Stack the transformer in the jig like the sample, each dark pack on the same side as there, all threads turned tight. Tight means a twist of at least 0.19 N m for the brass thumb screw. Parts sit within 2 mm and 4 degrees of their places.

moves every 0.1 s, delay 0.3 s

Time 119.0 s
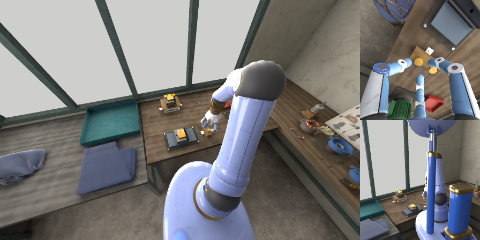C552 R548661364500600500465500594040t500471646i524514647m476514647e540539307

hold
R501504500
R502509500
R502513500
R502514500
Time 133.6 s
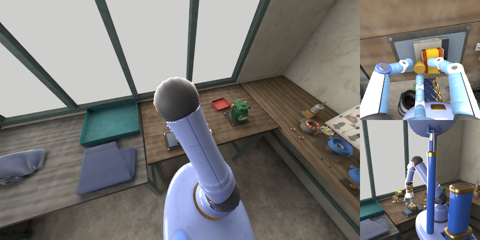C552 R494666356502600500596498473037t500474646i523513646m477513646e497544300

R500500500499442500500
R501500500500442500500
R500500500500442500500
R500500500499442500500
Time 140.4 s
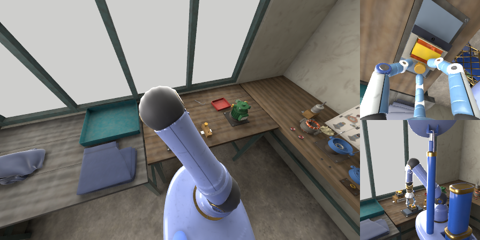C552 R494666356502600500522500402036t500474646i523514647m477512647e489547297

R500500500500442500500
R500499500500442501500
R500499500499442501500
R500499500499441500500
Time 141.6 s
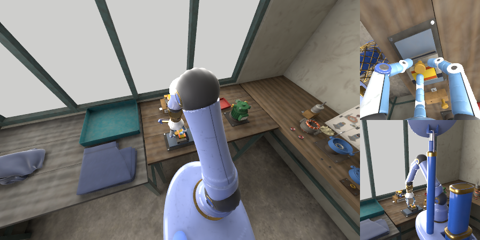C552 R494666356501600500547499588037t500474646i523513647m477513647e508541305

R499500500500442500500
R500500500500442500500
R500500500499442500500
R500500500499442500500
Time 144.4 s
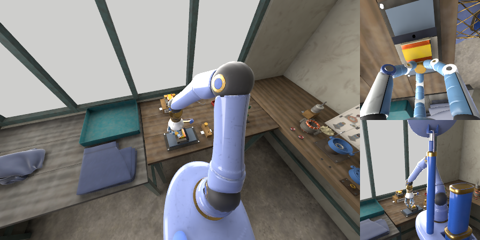C552 R494667356501600500447501415019t500483645i516508646m485508646e529543315

R499499500500558500500
R499498500500558500500
R499498501500559500500
R500499501500558499500
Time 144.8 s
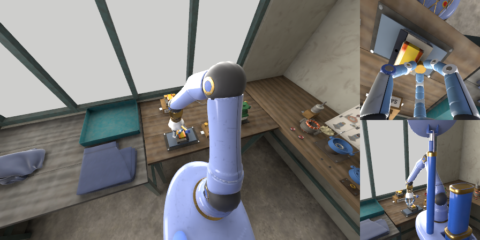C552 R494667356501600500401501485019t500483645i516508646m485508646e523542312

R500499501500558499500
R499498501501558500500i478493488
R500498501501558500500
R500499501500558500500
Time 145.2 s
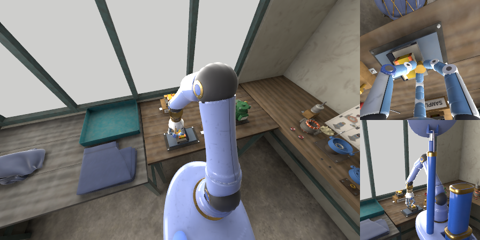C552 R494667356501600500424501565019t500483646i516508646m484508646e517541309

R500499501500558500500
R500498501501558499500
R500498501501558499500
R500498501500558500500
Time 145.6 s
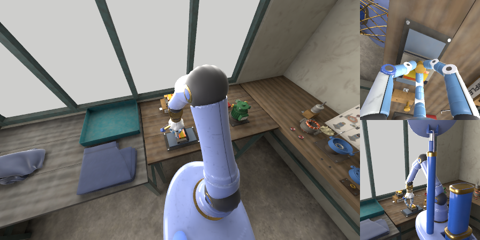C552 R494667356501600500499500600019t500483646i515508646m484508646e512541307

R501498500500559500500
R501499500501559499500
R501499500501558499500
R501498500500558500500e481504491
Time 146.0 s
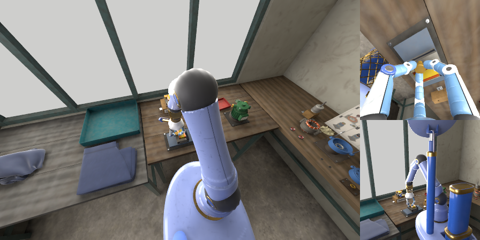C552 R494666356501600500575499566019t500483646i515508646m484507646e506542304

R501498500500558500500
R500499500500558499500
R501499500500558499500
R501498500501556499500t500508496i487496494m513494493
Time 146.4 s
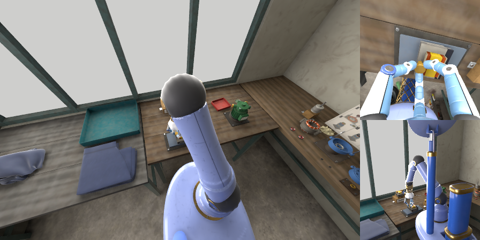C552 R494666356501600500599499486019t500483646i515508646m484507646e499543301

R500498499501550499500t500501499i498499499m503499499
R500499499500540499500t500499500i501500500m499500500
R500499500500521500500t500499500i501501500m499500500
R500499500500506500500t500498500i501501500m498501500
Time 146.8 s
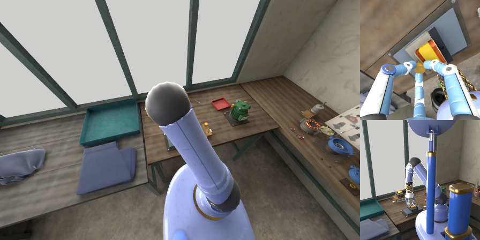C552 R494666356501600500563499422019t500483646i515509646m483508646e491546298

Rt500498500i501502500m498501500
Rt500494500i505504499m495503499
Ri505504500m496504500
Rt500495501
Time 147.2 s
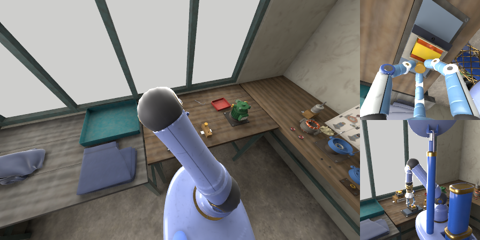C552 R494666356502600500521500402024t500481646i518509647m481509647e487548297

hold
hold
R500500500500482500500
R500500499501463500500
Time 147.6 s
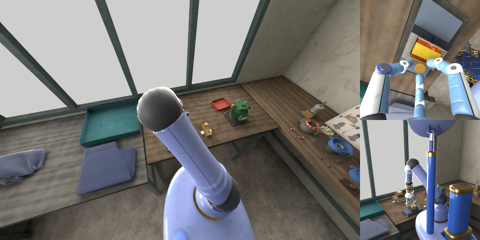C552 R494666356502600500521500402036t500475646i522513647m477513647e487548297

R501499499501451500500
R500499500500445500500
R500499500499442500500
R500500500499442500500
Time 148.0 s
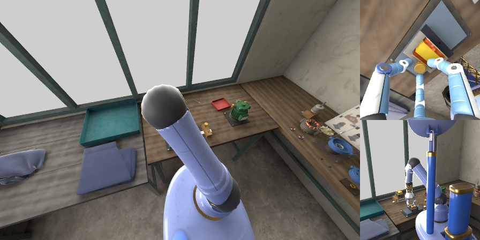C552 R494666356502600501554500416037t500474647i523513647m477513647e490546297

R500499500500442500500
R500500500500442500500
R500499500499442500500
R501499500499442500500
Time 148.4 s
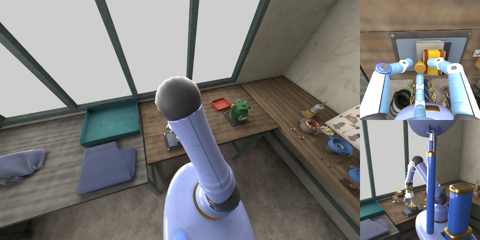C552 R494666356502600501596498474037t500474647i523513647m477513647e497543300

R500500500499442500500
R500500500500442500500
R500500500500442500500
R500500500499442500500
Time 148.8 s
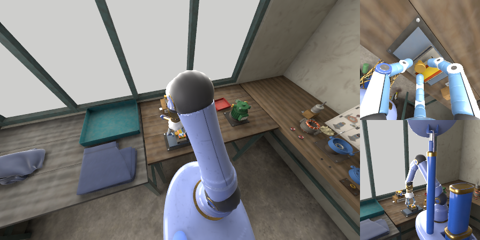C552 R494666356502600501576498565037t500474647i523513647m477513647e504542303

R500500500499442500500
R500500500499443500500
R500499500500442500500
R500499501500442500500
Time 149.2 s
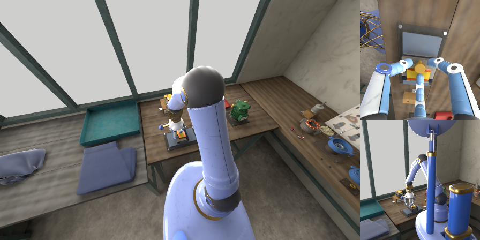C552 R494666356501600501512499599037t500474647i523513647m477513647e510541306

R500500500499442500500
R501500500499442500500
R501500500500442500500
R500500500500443500500
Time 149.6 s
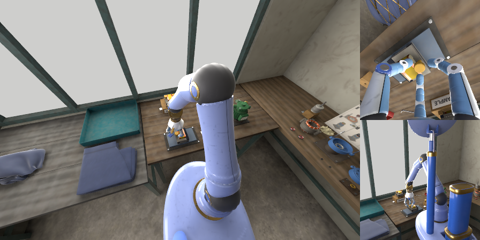C552 R494666356501600501426500567037t500474647i523513647m477513647e516541308

R500500500500442500500
R500500500500442500500
R500500500500442500500
R500500500500442500500t500504500i498498500m503499500
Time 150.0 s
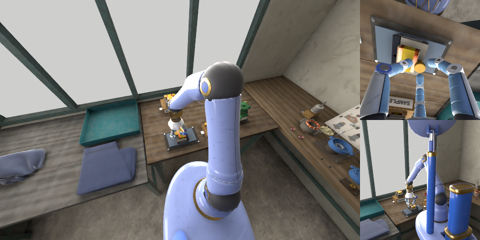C552 R494666356501600500401501488037t500474647i523513647m477513647e522542311

R500500500500441500500t500506500i496497500m505497500
R500500500500442500500t500506500i496497500
R500500500500443500500t500506500i495498500m505497500
R501500500500443500500t500506500i495498500m505497500
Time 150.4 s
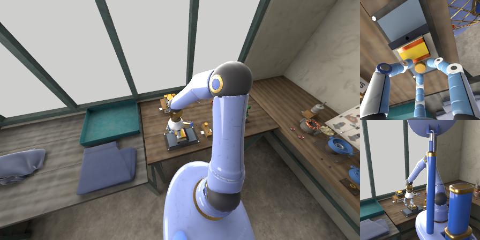C552 R494667356501600500445501417034t500476647i522513647m478513647e528543314

R500500500500448500500t500506500i495498500m505497500
R500500500500457500500t500502499i499499499m502499499
R500500499500474500500t500507496i492494495m510496495
R501500499500493500500t500513493i484490491m518492490
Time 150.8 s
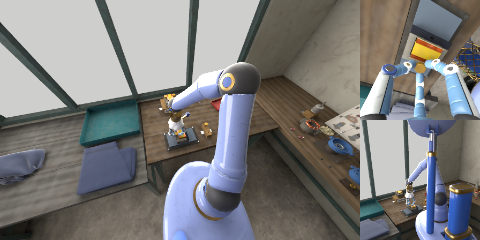C552 R494667356501600500525500403022t500482647i517511647m483509647e535545317

R500500500500517500500t500517491i480487488m522489487
R500499500500536500500
R500499500500549500500i481489489
R500499499500555500500
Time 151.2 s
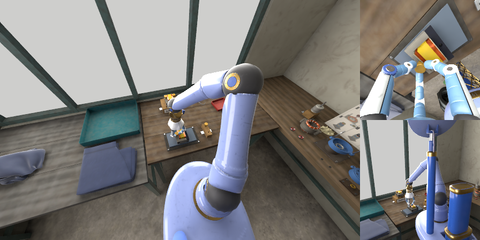C552 R494667356501600500551500414019t500483647i516509646m484508647e539547319

R500499499500558500500
R500499499500558500500
R500499499500558500500
R500499499500558500500i480491489
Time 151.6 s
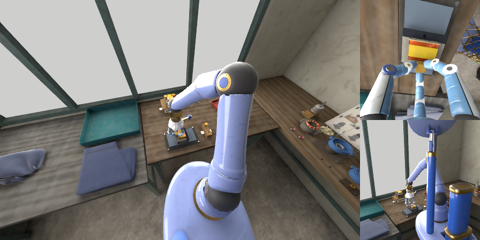C552 R494667356501600500481500402019t500484646i516508646m485508646e533545316

R499499499500558500500
R499499500500558500500
R499498500500558500500
R499498500500558500500
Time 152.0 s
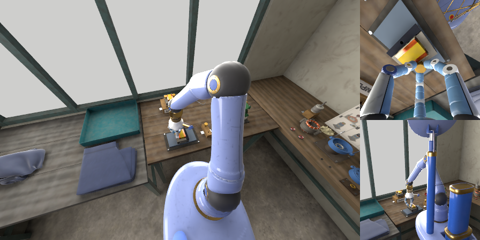C552 R494667356501600500413501451019t500484646i516509646m485508646e527543313

R499499500500559500500
R499498500501558500500
R499498500501558500500
R499499500500558500500
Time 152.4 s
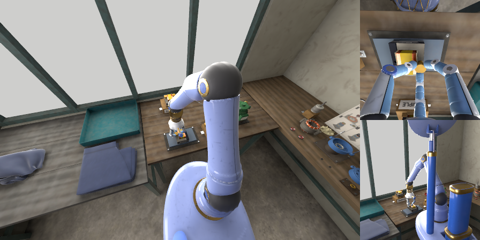C552 R494667356501600500406501533019t500484646i516508646m485508646e521542311

R499498501500558500500
R499498501500559500500
R499498501501558500500e483500491
R499498501501558500500
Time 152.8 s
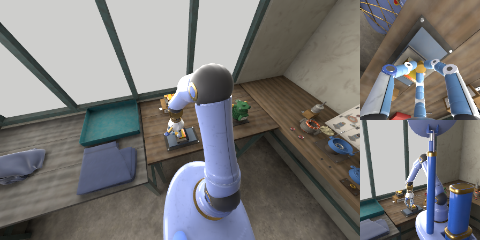C552 R494667356501600500463500593019t500484646i516509646m485508646e515541308

R499498501501558500500
R500498501501558500500
R500498501501559500500
R500498501501559500500
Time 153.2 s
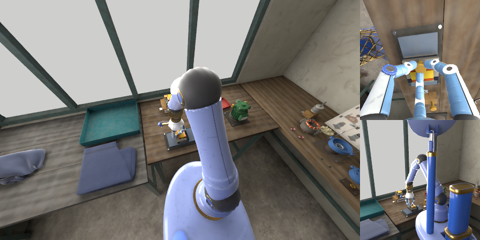C552 R494666356501600500546499589019t500484646i516509646m484508646e508541305

R500498501501558500500
R501498501500557500500
R501498500500558500500
R501498500501559500500
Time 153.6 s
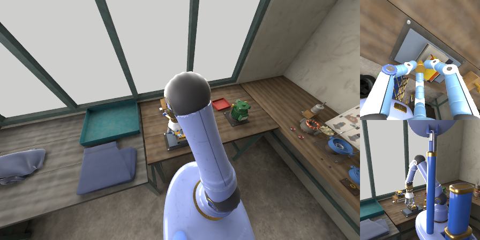C552 R494666356501600501597498523019t500484646i516509646m484508646e502542302

R501498500501558500500
R501498500500558500500t500512494i484493492m516492491
R501499500500553500500t500504499i494498498m506497498
R501498499500544500500t500499500i501500500m499500500
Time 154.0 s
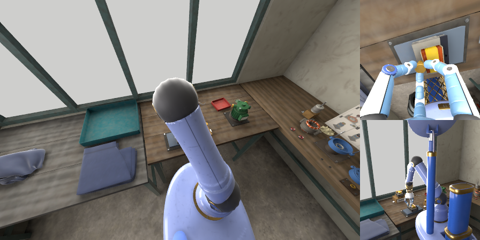C552 R494666356501600501581499441019t500484646i516509646m485508646e496544299

R501499499500526500500t500499500i501500500m499500500
R500499500500510499500t500499499i501501499m499501499
Rt500499499i501502499m498501499
Rt500494499i505504499m495502499
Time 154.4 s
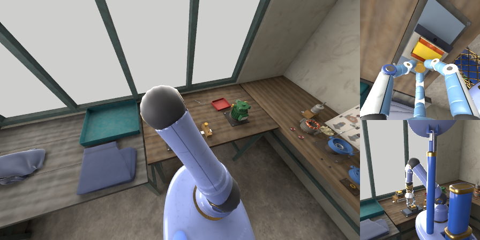C552 R494666356501600501524500403022t500482647i518509647m483509647e489547297

Rt500492500i506504500m494503500
Rt500494500i504502500m496503500
R500500500500495500500i501501501
R500500500500480500500
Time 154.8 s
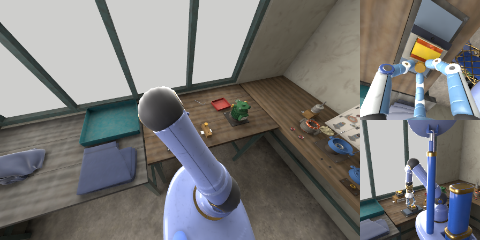C552 R494666356502600501520500402027t500479646i519511646m481510646e488547296

R501500500499465500500
R501500500499454500500
R500500500499449501500
R500499500500446501500
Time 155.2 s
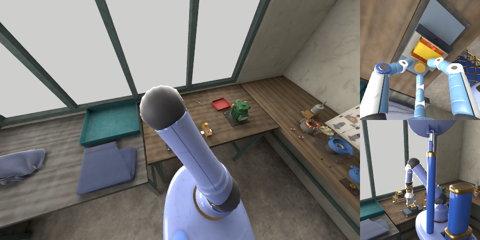C552 R494666356502600501532500405037t500474646i523513646m477513646e489547297

R500499500500446500500
R500499500500446500500
R500500500499446500500
R500500500499447501500
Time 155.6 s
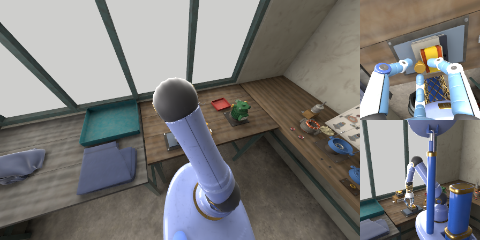C552 R494666356502600500587499450037t500473646i523513647m477513646e496544300

R500499500500447501500t500503500i497498500m503498500
R500499500500447500500t500504500i496497500m504498500
R501500500500446500500t500504500i496497500
R500500500499447500500t500504500i495497500m504498500
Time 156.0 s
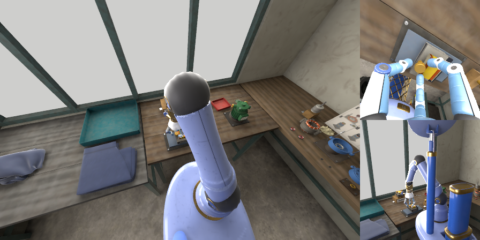C552 R494666356501600500593499536037t500474646i523513647m477513646e502542302

R500500500499449500500t500504500i495498500m504498500
R500500500500453500500t500504500i495498500m504498500
R500500500500462501500t500504500i495497500m504497500
R500499500499480500500t500502499i497498498m502498499
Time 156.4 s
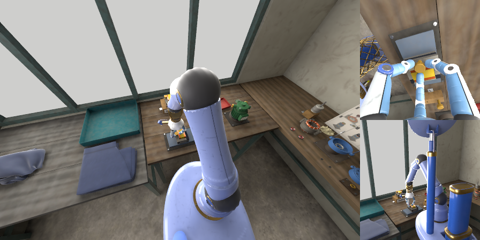C552 R494666356502600500541499591026t500479646i518510647m482511646e508541305

Rt500514493i482488488m518490489
R500500500500499500500t500526484i469480474m532483476
R501500500500504501500t500531480i464477467m537481469
R500499500500517500500t500525485i471480476m531485477
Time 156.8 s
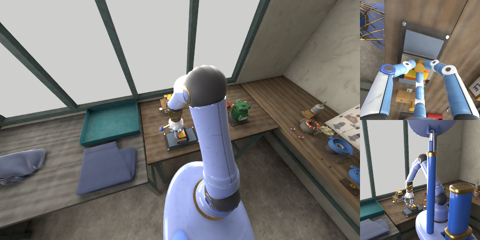C552 R494666356501600500498500600022t500480647i515510647m483509647e511541306

R500499500500530500500t500521488i474481480m527487482
R500499500501538500500
R500499500501543500500t500524486i471480477m529484479
R499499500500545500500t500522488i473482479m526486482
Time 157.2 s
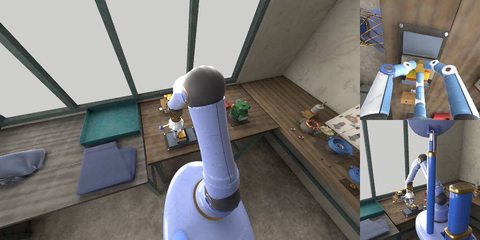C552 R494667356501600500514500599018t500482645i514509646m485508645e511541306

R499499500500544500500t500524486i470481476m528484479
R499499500500540500500t500527484i466480472m530481475
R499499500500537500500t500529481i463480467m532478471
R499499500500539500500t500529481i461482467m531476471
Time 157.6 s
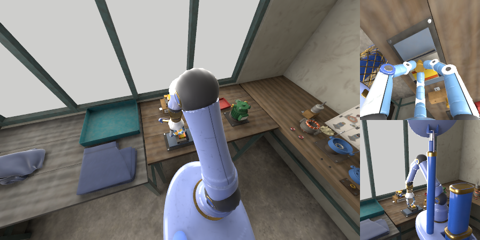C552 R494666356501600500563499578018t500482645i515508646m486509645e507542305

R499499501501539499500m529474471
R499499501501535499500i460484466
R499498501500528500500
R500498501500516500500i459485466m527472471
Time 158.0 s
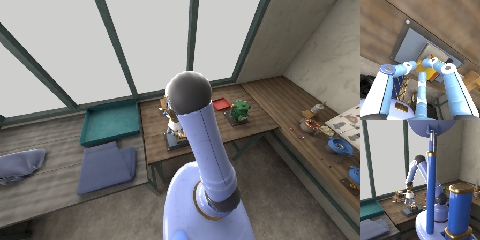C552 R494666356501600500597499523018t500483645i517504646m490513645e503542303

hold
Ri458486466m526470471
hold
R500498501500502500500t501529481i458487466m526469471
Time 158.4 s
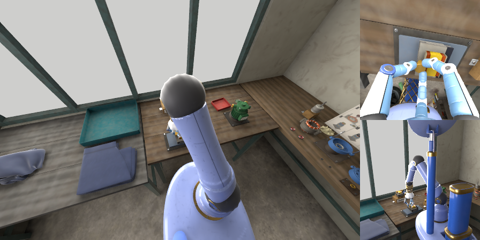C552 R494666356502600500600498491018t500483645i517504646m490513645e499543301

R500499501500510500500
R500499500500518500500t501529482i457488466m525468471
R500498500500521500500
R500498500500519500500t501529482i457489466m525467471e492502495
